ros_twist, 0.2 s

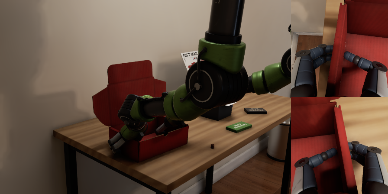R 525 -122 9, 61 -20 -77, -18 -98 12, 9, tips 0 -14 127, 12 12 131, -12 12 130. L 534 114 11, 58 7 -81, -2 -100 -9, 14, tips 0 17 126, 12 -14 131, -12 -13 131. Base. Camera -264 811 501, 67 -69 -27, -72 -70 1

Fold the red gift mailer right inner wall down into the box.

right_twist: {linear: {x: 0.000, y: 0.001, z: 0.002}, angular: {x: 0.00, y: 0.00, z: 0.00}}
right_gripper: {position: 0.000}
right_thumb: {thumb_x: 0.000, thumb_y: 0.039, thumb_z: -0.025}
right_index: {index_x: 0.000, index_y: -0.024, index_z: -0.018}
right_middle: {middle_x: 0.000, middle_y: -0.031, middle_z: -0.017}
left_twist: {linear: {x: -0.003, y: 0.002, z: 0.003}, angular: {x: 0.00, y: -0.08, z: 0.01}}
left_gripper: {position: 0.013}
left_thumb: {thumb_x: 0.000, thumb_y: 0.022, thumb_z: 0.022}
left_index: {index_x: 0.000, index_y: 0.026, index_z: 0.000}
left_middle: {middle_x: 0.000, middle_y: 0.030, middle_z: -0.005}
cmd_vel: {linear: {x: 0.000, y: 0.000}, angular: {z: 0.00}}
